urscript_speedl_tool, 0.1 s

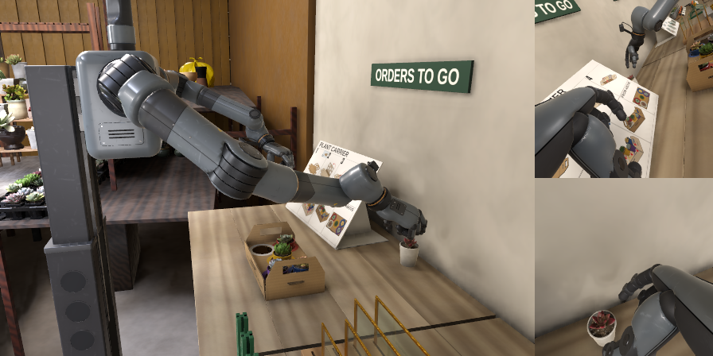R 364 420 996, 22 82 53, 87 8 -48, 41, tips 17 7 123, 27 85 125, 6 44 75, -13 40 66. L 52 375 1395, 19 95 -24, -72 30 62, 39, tips 17 -9 116, 27 -84 117, 6 -43 74, -13 -40 67. Base. Camera 540, 0 26 96, 100 1 0

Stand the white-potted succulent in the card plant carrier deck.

speedl(in_tool([0.002, 0.014, 0.001, -0.02, -0.01, 0.04]), a=5) # right
rq_move(146) # right
set_thumb([0.000, 0.000, 0.000]) # right
set_index([0.000, 0.000, 0.000]) # right
set_middle([0.000, 0.000, 0.000]) # right
set_ring([0.000, 0.000, 0.000]) # right
speedl(in_tool([0.000, 0.000, 0.000, 0.00, 0.00, 0.00]), a=5) # left
rq_move(153) # left
set_thumb([0.000, 0.000, 0.000]) # left
set_index([0.000, 0.000, 0.000]) # left
set_middle([0.000, 0.000, 0.000]) # left
set_ring([0.000, 0.000, 0.000]) # left
set_base([0.000, 0.000, 0.00])
